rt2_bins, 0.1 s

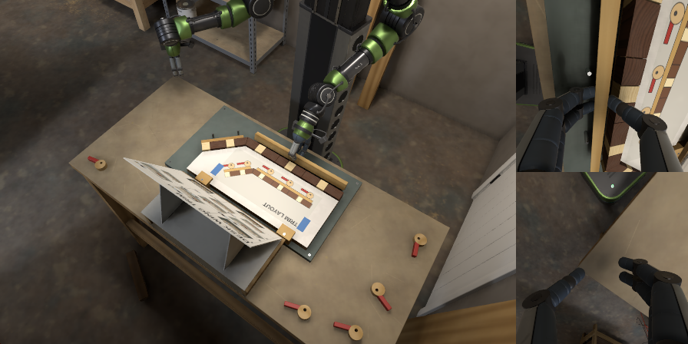R 350 -398 88, 0 0 -100, 56 83 0, 48, tips 0 -33 146, 12 31 146, -12 32 146. L 308 232 62, 25 5 -97, 95 16 26, 12, tips 0 14 144, 12 -15 146, -12 -15 146. Base. Camera 898 656 1094, -36 -39 -85, -72 69 -1

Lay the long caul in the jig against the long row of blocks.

0 128 128 128 128 128 128 159 128 128 128 128 128 128 128 128 128 129 128 126 128 128 128 255 128 128 128 128 128 128 128 128 128 128 128 128
